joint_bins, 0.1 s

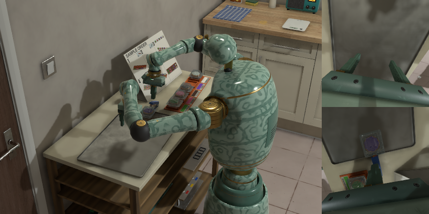R joints 113 22 -100 89 132 -92 -1, 534 -50 88, -1 15 -99, 100 6 0, 0. L joints 98 52 -78 108 132 -122 11, 500 249 90, 1 0 -100, -100 -5 -1, 84. Torso joints 237. Base. Camera -431 1733 1275, 39 -76 -53, -89 -45 -1

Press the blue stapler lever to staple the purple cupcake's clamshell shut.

124 128 127 127 124 131 126 0 128 128 128 128 128 128 128 194 128 128 128 128
